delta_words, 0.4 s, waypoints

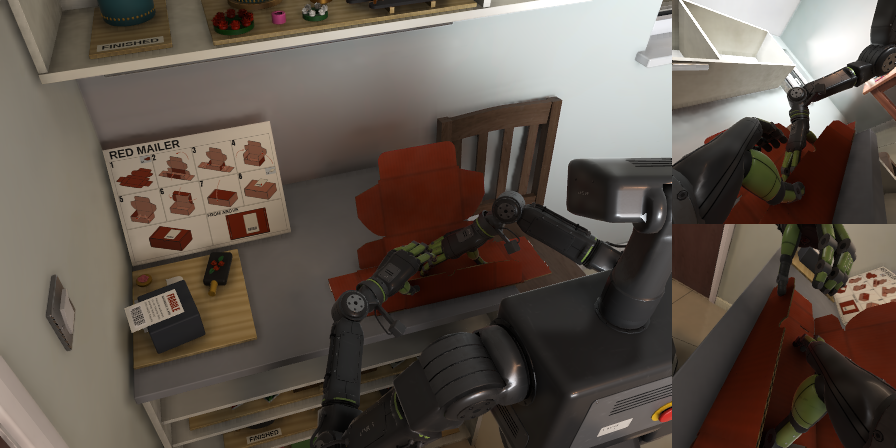R 261 1017 952, -1 100 3, -100 -1 -9, 96, tips 15 -37 106, 21 130 107, 2 132 107, -12 131 104, -31 124 84. L 165 923 867, 56 64 53, -46 77 -44, 65, tips 18 -7 124, 21 -87 125, 4 -87 125, -13 -88 121, -28 -90 109. Base. Camera 1794, -2 66 75, 100 3 0

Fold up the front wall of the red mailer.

R right 5 down 15 near 2 tipnear 1 tipright 3t500504503i500500500m505479510r500499501l500501499 L left 4 down 12 away 23 tipnear 3 ccw 1 tipleft 4 close 8t492493500i500500500m500500500r500500500l500500500 B500500500
